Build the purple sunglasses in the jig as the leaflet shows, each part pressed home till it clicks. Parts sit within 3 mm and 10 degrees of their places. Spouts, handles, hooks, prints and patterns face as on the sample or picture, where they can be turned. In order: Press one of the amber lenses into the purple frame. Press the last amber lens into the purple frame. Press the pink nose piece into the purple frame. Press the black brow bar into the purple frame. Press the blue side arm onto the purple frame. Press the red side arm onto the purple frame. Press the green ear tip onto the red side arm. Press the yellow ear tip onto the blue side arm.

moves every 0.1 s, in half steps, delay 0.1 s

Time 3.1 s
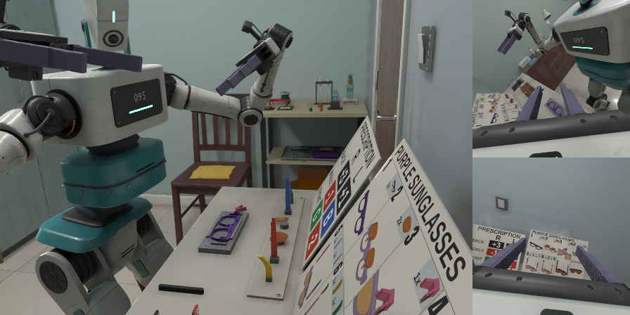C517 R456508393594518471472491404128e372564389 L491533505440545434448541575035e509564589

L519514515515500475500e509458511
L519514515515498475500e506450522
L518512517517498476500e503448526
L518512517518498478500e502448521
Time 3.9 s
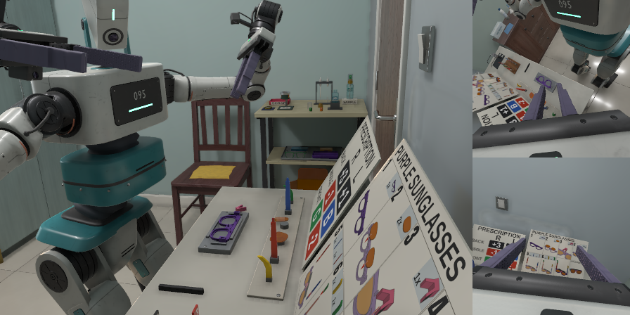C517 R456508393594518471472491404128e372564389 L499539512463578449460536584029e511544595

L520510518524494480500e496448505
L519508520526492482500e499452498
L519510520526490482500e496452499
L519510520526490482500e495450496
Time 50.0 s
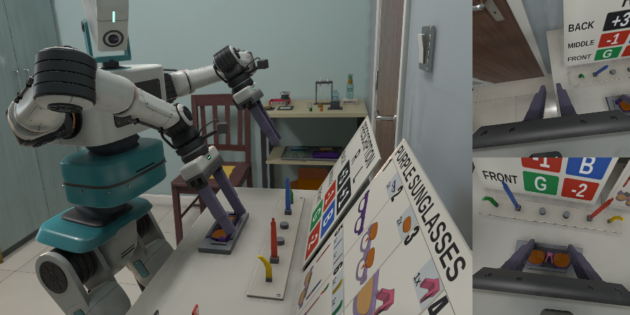C517 R494604456545588488474500404084e434514402 L525575524548587487474499403027e505526607

hold
hold
R498516499
R498526499
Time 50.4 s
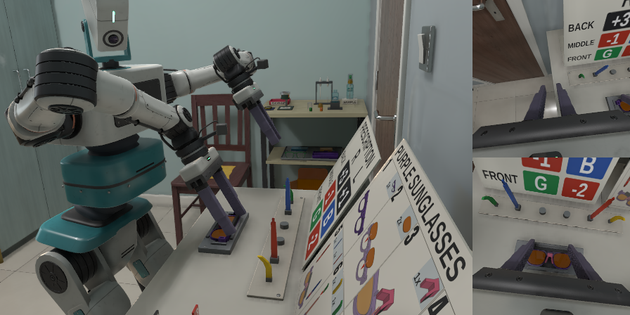C517 R494604456546588488474500404084e434514402 L525575524548587487474499403027e505526607

R498536499
R498542499
R498544499
R498544499
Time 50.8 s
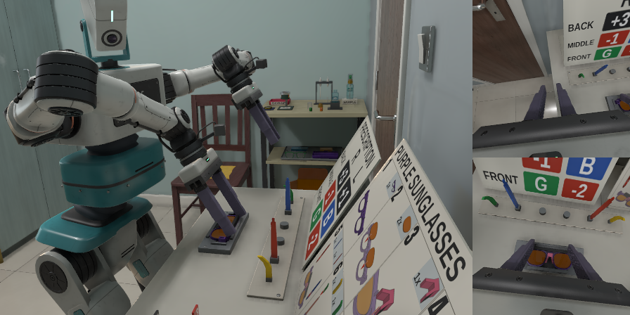C517 R494604456548587487474500404084e435515402 L525575524548587487474499403027e505526607

hold
hold
R498532499
R498522499e503500503
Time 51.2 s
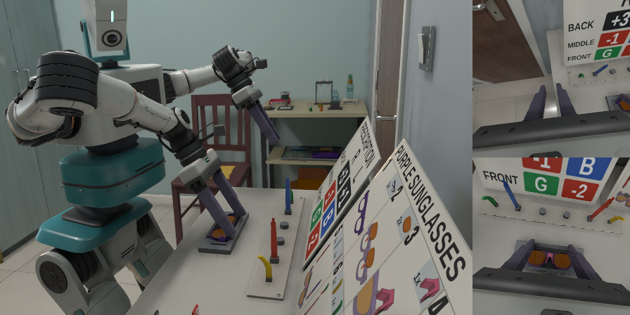C517 R495605456548587487474500404084e435516402 L525575525548587487474499403027e505526607

R498512499
R498506499501500504510 L502500499
R498504499501500502507
hold
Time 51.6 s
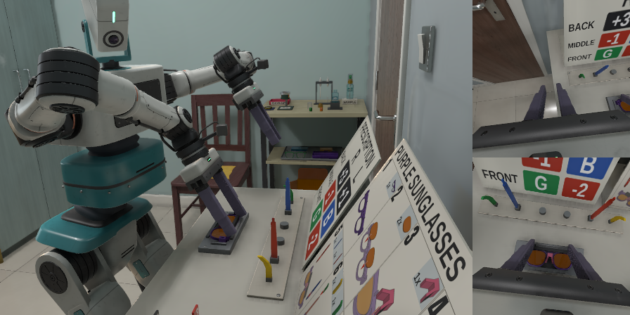C517 R495605456546588487474500403084e435514402 L525575524548587487474499403027e505526607

hold
hold
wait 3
R498494499
R498486499
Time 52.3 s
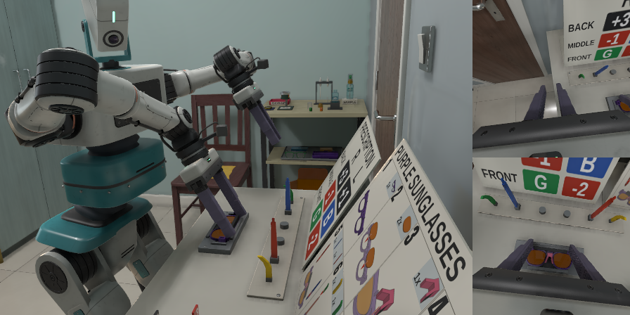C517 R494605456546588488474500403091e435514402 L525575524548587487474499403027e505526607

R502482501
R502486501
hold
R500498500
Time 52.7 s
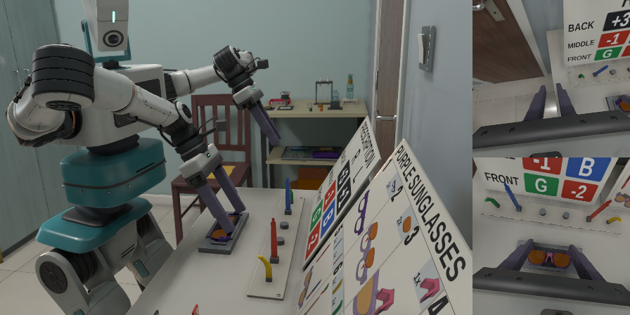C517 R494602456546588488474500403091e433513402 L525575524548587487474499403027e505526607

hold
R500500500500500500460
R500500500500500500460
R500500500500500500460
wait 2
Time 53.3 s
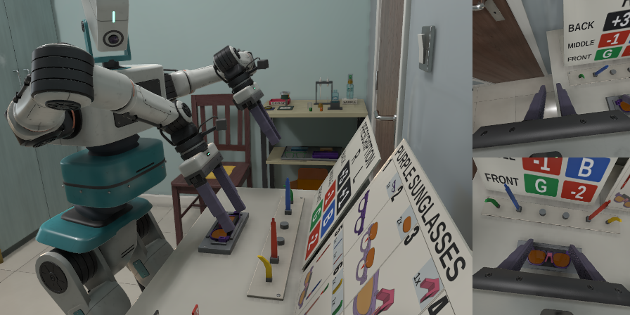C517 R494601456546588488474500404080e433513402 L525575524548587487474499403027e505526607

R500500500500500500460
R500500500500500500460
R500500500500500500460
R500500500500500500460
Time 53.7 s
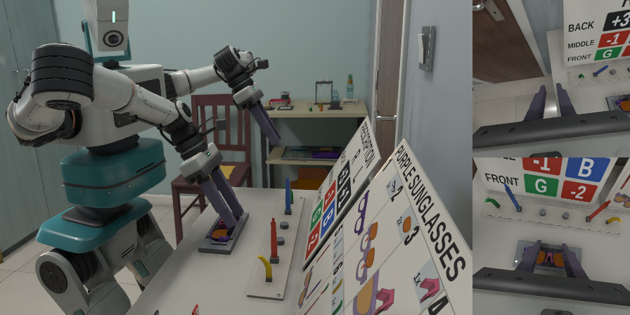C517 R494601456546588488474500404050e433513402 L525575524548587487474499403027e505526607

R500500500500500500460
hold
hold
hold
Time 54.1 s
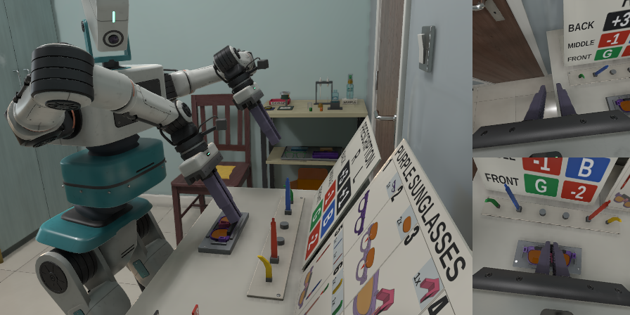C517 R494601456546588488474500404000e433513402 L525575524548587487474499403027e505526607

hold
R500504500
R502512501
R502520501
R500524500
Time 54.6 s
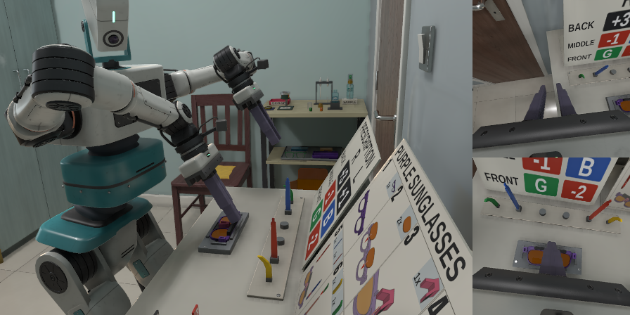C517 R494602456546588488474500403000e434513402 L525575524548587487474499403027e505526607

R498534499
R498542499
R496546501
R494546500
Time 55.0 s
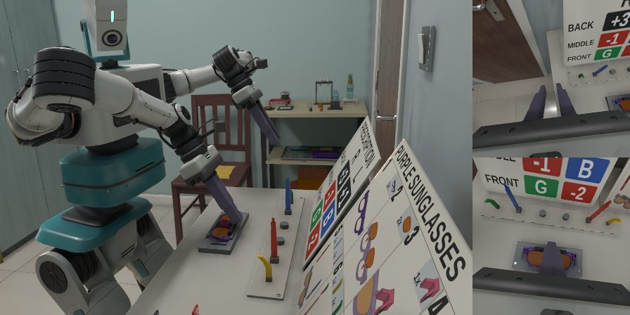C517 R495602456548587487474500404000e434514402 L525575524548587487474499403027e505526607

hold
hold
R494548500
R494550500
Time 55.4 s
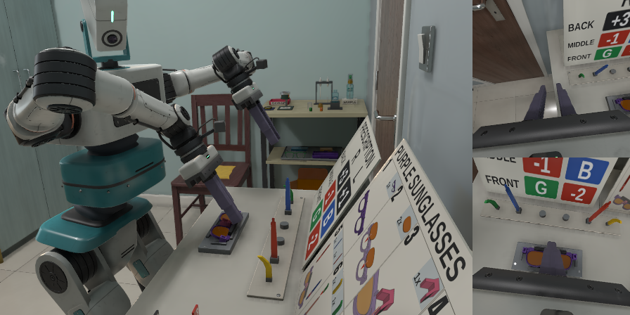C517 R495602456549586486474500403000e435514402 L525575524548587487474499403027e505526607

hold
R481532503
hold
hold
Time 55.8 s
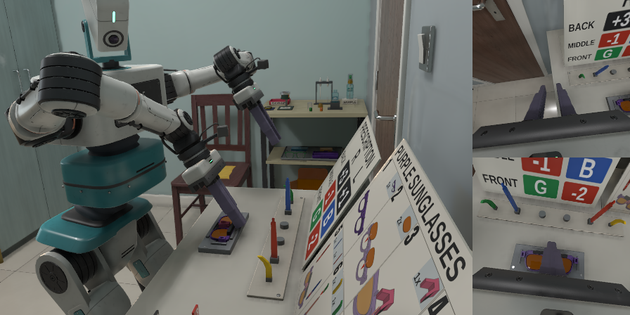C517 R497605456549586487474500404000e436516402 L525575524548587487474499403027e505526607

R481536503e509506505
R481540503
R479546502
R479550502
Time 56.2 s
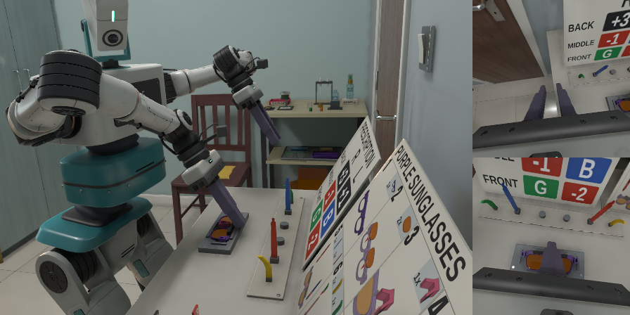C517 R497605456550586486474500404000e436515402 L525575524548587487474499403027e505526607

hold
hold
R487534501
R498514501
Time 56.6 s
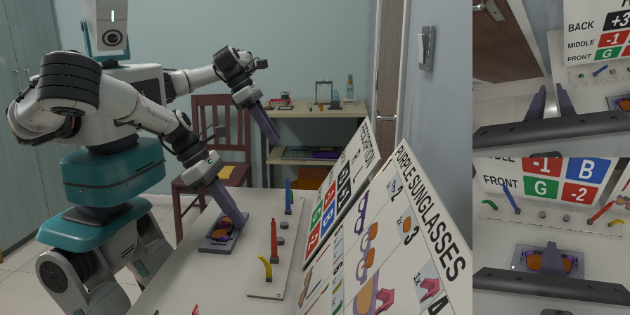C517 R497605456551585486474500404000e436516402 L525575524548587487474499403027e505526607

R507484504
R520450512501500504500
R537428533501500498500e510456530
R548430553499500498526
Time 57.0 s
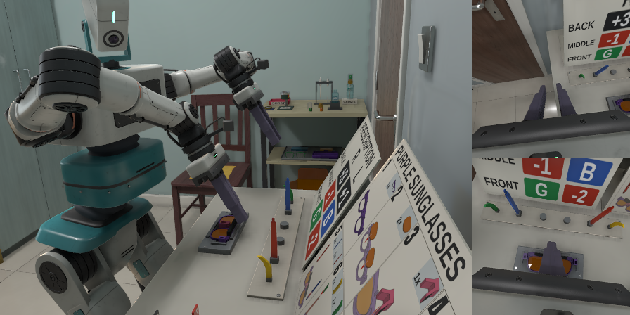C517 R499600457546588487474500404000e435513404 L525575524548587487474499403027e505526607

R559442566499500496500
R565458572499498496500
R569482565499498496500
R570504554499500496500e548508561
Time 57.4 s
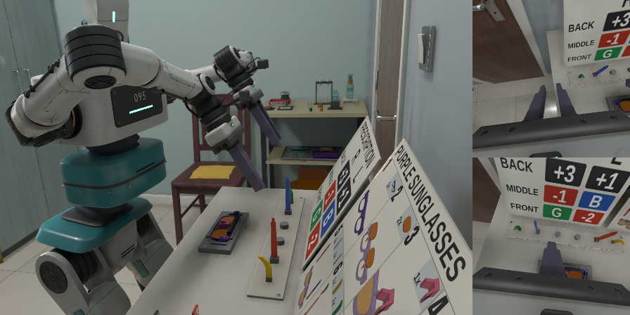C517 R511587470548587487474500403004e444506416 L525575524548587487474499403027e505526607

R554520531499500496500
R533524509
R515518498
hold
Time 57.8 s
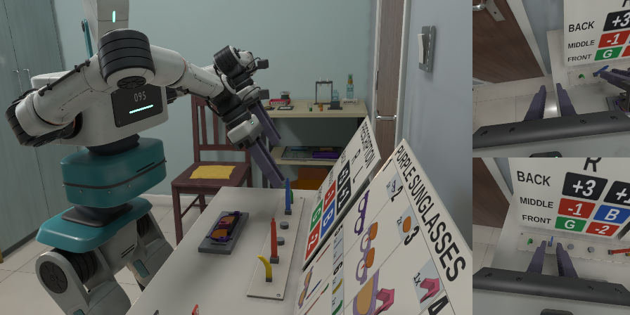C517 R522590477550586486474499403026e452509426 L525575524548587487474499403027e505526607

hold
hold
R509518496
R520534495501500498500
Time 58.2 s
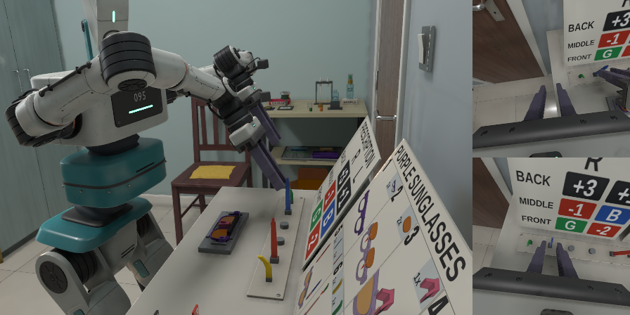C517 R523591477550585486474500403026e452510425 L525575524548587487474499403027e505526607

R527544493
R527546493
R522540494
R518530495
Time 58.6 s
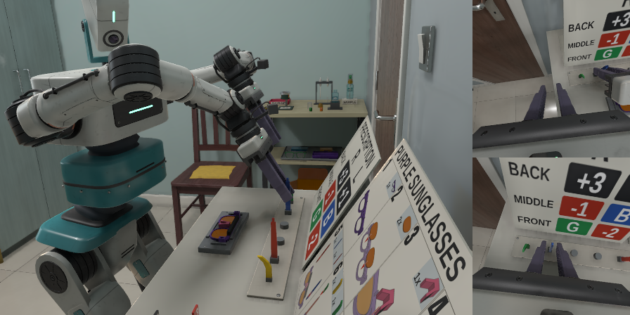C517 R528599476551585486474500403026e455515426 L525575524548587487474499403027e505526607

R511518499
hold
R500500500
R498500499500500500474
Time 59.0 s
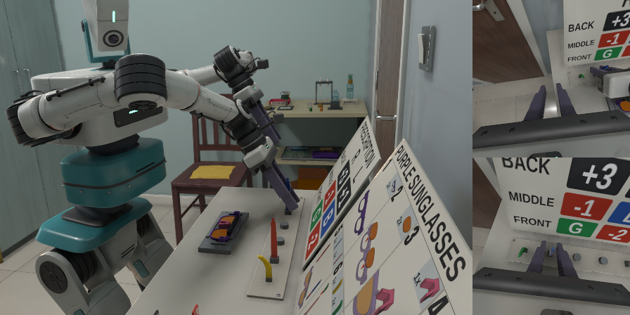C517 R531604475551585486474500403026e456519427 L525575524548587487474499403027e505526607

hold
R500500500
hold
hold
hold
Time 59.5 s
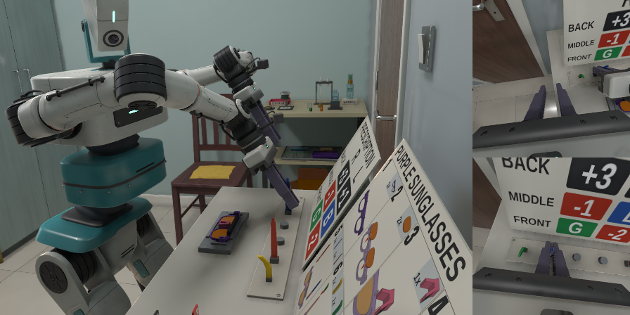C517 R531604475551585486474500403004e456519427 L525575524548587487474499403027e505526607

hold
hold
R500486500
R496472499
R480464490
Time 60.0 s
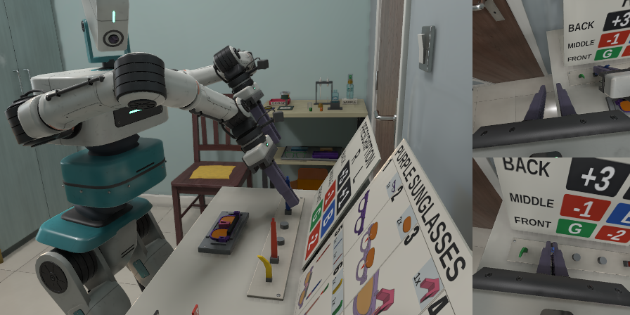C517 R531602475551585486474500403004e456518427 L525575524548587487474499403027e505526607

R462466481e472466472
R436476470
R417488461
R411498455
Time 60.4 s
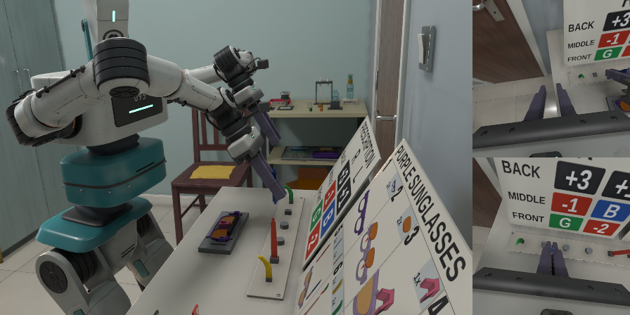C517 R520595470552585487474500403004e450512421 L525575524548587487474499403027e505526607

R412504451
R420508445499500502500e441492444
R433506442e438494446
R453506452e450500457
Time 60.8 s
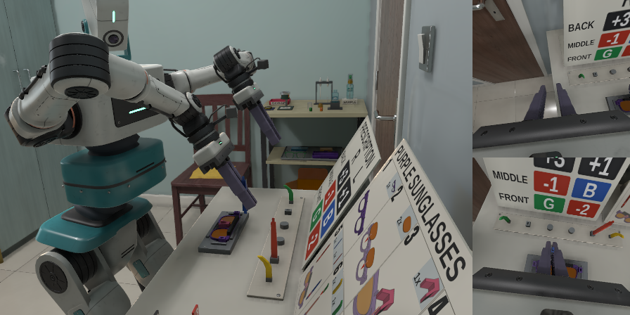C517 R502596459552585487475500403004e438509408 L525575524548587487474499403027e505526607

R474504466
R490504483
R497502495
hold
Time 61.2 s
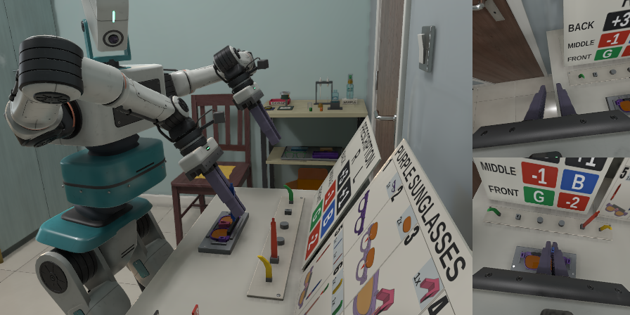C517 R497597453551585487475500403004e430510401 L525575524548587487474499403027e505526607

hold
R492500485
R484502467
R477502454
R474504451e446508469
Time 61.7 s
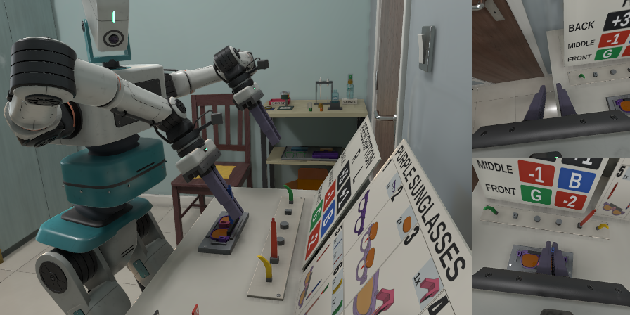C517 R495597450551585487475500403004e427511398 L525575524548587487474499403027e505526607

R478508459e455506475
R485512471
R494512484
R497512495
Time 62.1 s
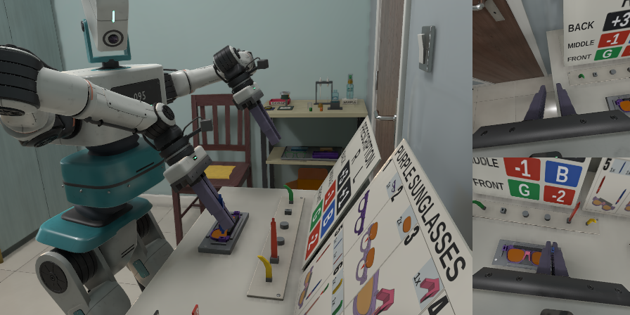C517 R491598441551585487475500403004e417513392 L525575524548587487474499403027e505526607

R500514500
R500514500
R500508500
hold
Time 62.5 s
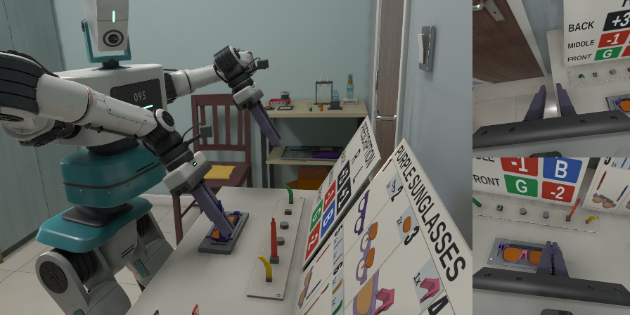C517 R490601440551585486475500403004e417514392 L525575524548587487474499403027e505526607

R500504500500500500500
hold
hold
R498516499
R498526499
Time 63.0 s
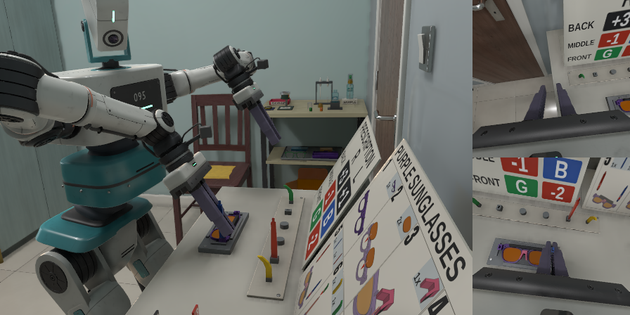C517 R490601440552585486475500403004e417514392 L525575524548587487474499403027e505526607

R498536499
R498542499
R498544499
hold
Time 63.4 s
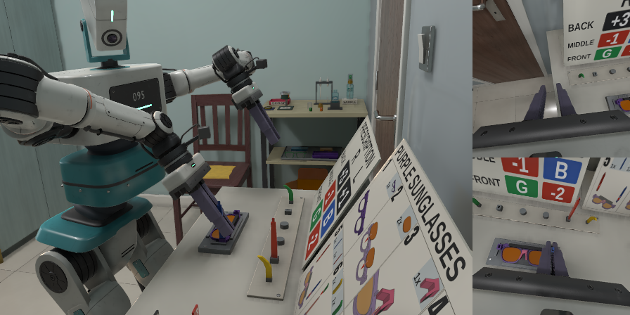C517 R490601440553584486475499403004e418515392 L525575524548587487474499403027e505526607

hold
R498534499
R498522499e506502502
R498514499e503496503
R500506500501500502517
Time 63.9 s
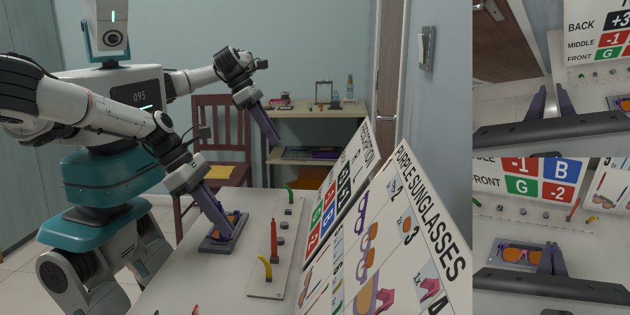C517 R490601440552584486475500403004e418515392 L525576524548587487474499403027e505526607

R500504500
hold
R500502500
hold
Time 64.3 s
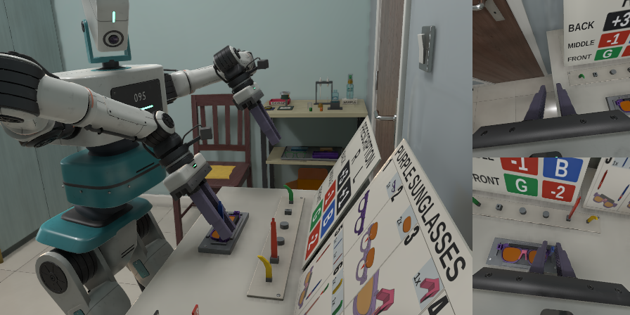C517 R490602440551585487475500403021e418515392 L525575524548587487474499403027e505526607

hold
hold
R491486502
R482468505
R473456507
